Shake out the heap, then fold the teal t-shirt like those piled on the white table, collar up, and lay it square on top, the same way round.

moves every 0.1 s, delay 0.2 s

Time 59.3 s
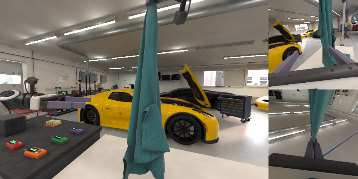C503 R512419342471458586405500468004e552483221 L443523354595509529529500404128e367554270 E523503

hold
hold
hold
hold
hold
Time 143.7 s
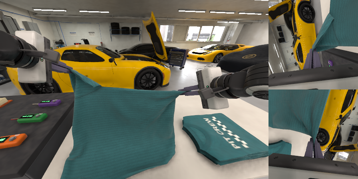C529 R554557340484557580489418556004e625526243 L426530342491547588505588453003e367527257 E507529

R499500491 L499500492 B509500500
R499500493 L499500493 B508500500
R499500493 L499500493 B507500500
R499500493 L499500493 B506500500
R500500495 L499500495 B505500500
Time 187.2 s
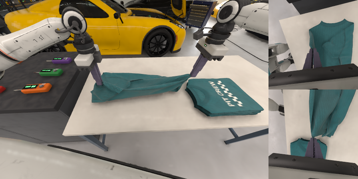C549 R577580342500600500502500600003e600518271 L451584330500600500502500600004e388536294 E511549

R501500500
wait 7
R500503497 L500499500
R500506493 L500498500
R500510488500500501500 L500497501
R500514484 L501496501
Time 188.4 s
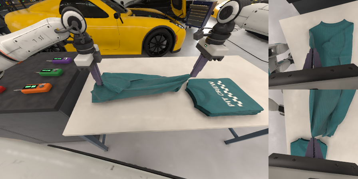C549 R577581341501600500502500600003e602518270 L451584330501600500502500600004e388536294 E511549

R500516483e514503489 L501496501
R500517482 L500497502
R500516484 L500498503
R500515485 L500498504500501501500
R500513488 L500499504
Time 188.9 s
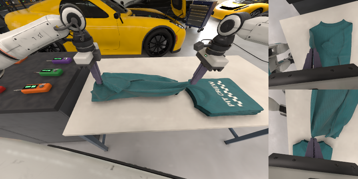C549 R577589333500600500502500600003e609521264 L451582331501600500502500600004e389535294 E511549

R500511491 L500500504e502495501
R500509493e503502498 L500500505e501492500
R501507496 L501499506e500494500
R501505499 L501500509503500500500e500498500
R501504501 L501502513506500500500e500499500
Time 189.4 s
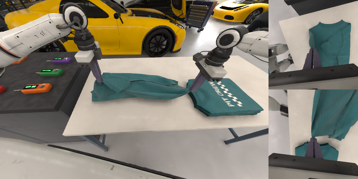C549 R578596328500600500502500600003e612523261 L452582334500600500503500600004e390533295 E511549

R501503502 L501504517508500500500
R501502503 L501505520508500499500
R501502504 L501506522507500499500
R500501505 L501506524507500500500
R500502505 L501507524508500500500
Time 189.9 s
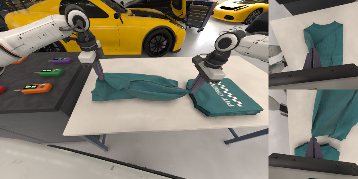C549 R578598328500600500502500600003e612524262 L452584342500599512503488599004e390534295 E511549

R501502505 L501508523507500500500
R501503506 L501508521506500500500
R500503507 L501508519504500500500
R500504508 L501509517
R500504509 L501511516
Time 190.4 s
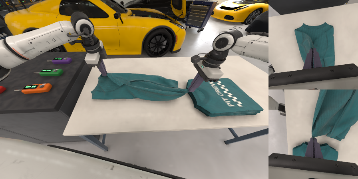C549 R578599331500600500502500600003e610525264 L453588355500597523503477597004e392536297 E511549

R500505511 L500512515501500500500
R500505513 L501512514
R500506513 L500513514
R500506514 L500514515
R501506514 L501515514
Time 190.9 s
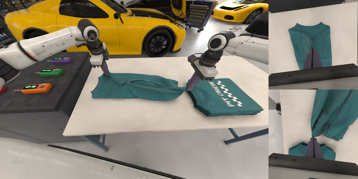C549 R578602337500600500502500600003e606527268 L453594363500597524503476597004e396538299 E511549

R500507514 L501515513
R500508514 L501515513
R500508514 L500514513
R500509513 L500515512
R500510513 L501516511
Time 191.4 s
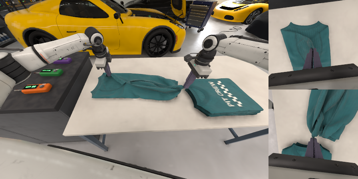C549 R578605345500600500502500600003e599530274 L453602370500597524502476597004e400541301 E511549

R501512513 L501516511
R500514512 L501515510
R500515512 L500516510
R500515512 L500516510
R500515512 L501515509
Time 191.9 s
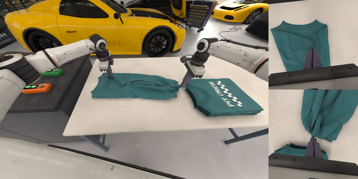C549 R578612352500600500502500600003e591535279 L453611376500597524502476597004e405545303 E511549

R500514511 L501514507
R500511508 L500511505
R500507505 L499507504
R500503503 L500503502
R500501501
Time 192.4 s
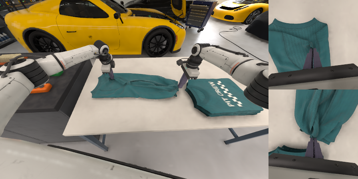C549 R578619357500600500502500600003e582541283 L454618380500597524503476597004e408548304 E511549

hold
hold
hold
hold
R500500501
hold
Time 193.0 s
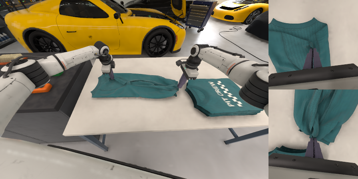C549 R578619357500600500502500600003e581541283 L454619381500597524503476597004e408548304 E511549

R500500501
hold
hold
hold
R500501496 L500502501
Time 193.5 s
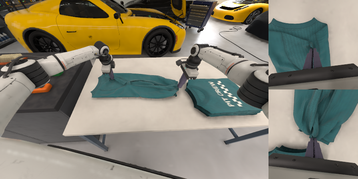C549 R579619358500600500502500600003e580541283 L454619381500597524503476597004e408548304 E511549

R500502492 L500504501
R501502490 L501505501
R500502490e516496494 L501505501500500499500
R500503490e514494494 L500505502
R499502491500500500518 L499504502500500500517
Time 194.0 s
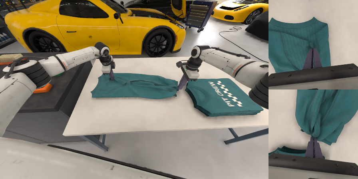C549 R578620354500600500502500600003e588539280 L454620381501597524502476597004e409548304 E511549

R500501494 L500502501
R500501498
hold
L500500500
hold
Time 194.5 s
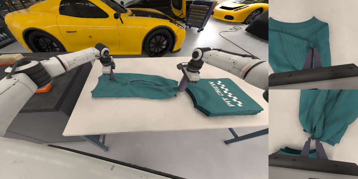C549 R578621351500600500502500600021e591538279 L454621382501597524502476597021e410549304 E511549

L500500501
R501499500 L501500505501500500500
R502497499500500500503 L502501510503500500500
R504495498 L503501517506500500500
R504493497500500500504 L503501522508500500500
R504491496 L504500524509500499500
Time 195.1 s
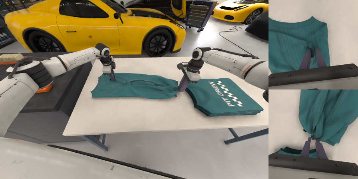C549 R579620351500600500502500600021e592538278 L454622385501596527502473596021e411549305 E511549

R504489496500500500503 L504500522510500499500
R503488497 L503499516509500500500
R502488498502500500505 L502498509506500500504
R500487499504500500500 L501496503503500500500
R500485500505500500504 L501492500502500500508
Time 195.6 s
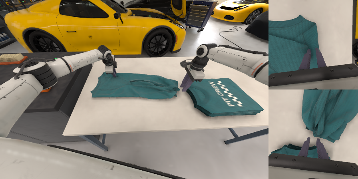C549 R581614349500600501502499600033e597534276 L456621395501591542502458591021e413551305 E511549

R499485500506500500500 L501487500
R500484500506500500505 L500484500500500500511
R500483500506500500500 L500481499
R500482501506500500505e511487489 L500478498500500500503
R500482500506500500500 L500474497
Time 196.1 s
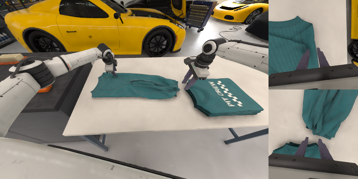C549 R581606349500599511502489599042e604529270 L456615396501590544502456590032e411548305 E511549

R500481500506500500503 L501472497
R500482501505500500500 L500472497
R500483501505500500500 L500474496499500500504
R500487501504500500500 L500479497
R500491500 L500486498
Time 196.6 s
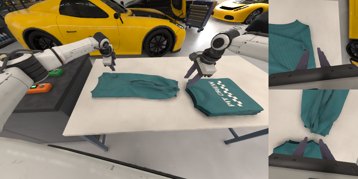C549 R581596350501597523502477597050e609524265 L456601394501590544502456590039e409541305 E511549

R500496500501500500500 L500493499
R500499500500500500503
hold
hold
R500500500
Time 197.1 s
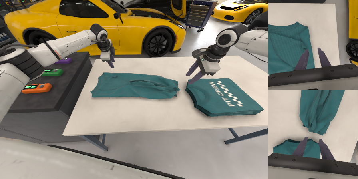C549 R581593350501597526502474597050e610523264 L456596393501590544502456590039e409540305 E511549

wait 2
R499500501
R498500500 L501500500 B501500498
R497500499500499500500 L503500501 B502500495
R497500499 L506500501 B503500493
R495500499 L507500501500501500500 B504500491
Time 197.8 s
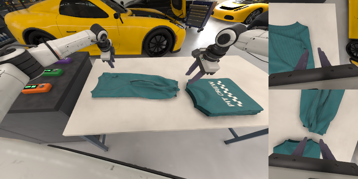C549 R580593350501597525502475597053e610523264 L457596393501590543502456590039e409540306 E511549

R492500499500499500500 L506500501 B505500489
R490500500500498500500 L506500502500501500500 B506500486
R489500500500497500500 L507500502 B507500484
R487501500500497500500 L507500501500501500500 B507500483
R484501501500497500500 L505500501501501500500 B508500482
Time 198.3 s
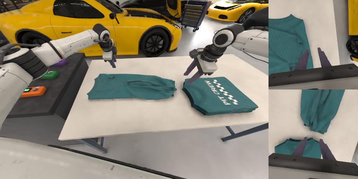C549 R576593349500597526500474597053e610523264 L460596394502590543504457590039e413540308 E511549

R481500501500497500500 L504500501501501500500 B508500480
R480500501500497500500e492495506 L504501501500501500500 B509500478
R480500500500496500500 L504500500 B509499478
R478499501500496500500 L504499500 B510499477
R476500501500496501500 L503500500500501500500 B510500477
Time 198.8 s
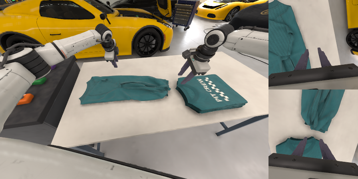C549 R567593350499597526494474596053e606522268 L463596394503590544505456590039e414540308 E511549

R476500501500495501500 B510500477
R475500501500495500500 B509500477
R475500500500496500500 L500499500 B509500477
R476500500500496500500 B510500477
R477500500500495500500 B510500478
